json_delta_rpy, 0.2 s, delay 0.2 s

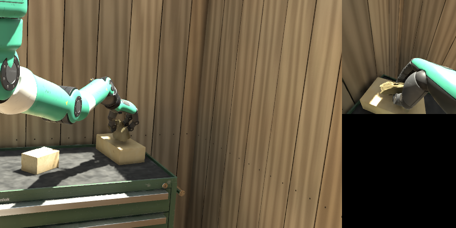R 1021 157 126, 35 31 -88, 78 -61 10, 27, tips 22 31 153, 30 75 154, 6 81 155. Camera -607 -631 582, 92 33 -21, 35 -93 8

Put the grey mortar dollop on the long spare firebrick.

{"arm": {"position": {"x": 0.1, "y": 0.0, "z": -9.6}, "rotation": {"roll": -0.1, "pitch": 0.3, "yaw": 0.1}, "grip": 0.09}}
